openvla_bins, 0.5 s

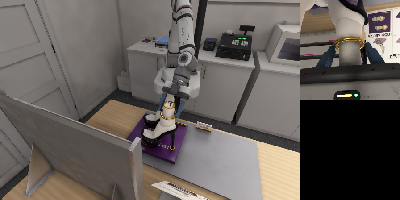R 80 49 663, -35 94 1, 86 33 -39, 70. Base. Camera 702, -2 -81 -59

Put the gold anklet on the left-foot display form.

128 129 128 128 128 128 140 128 128 128
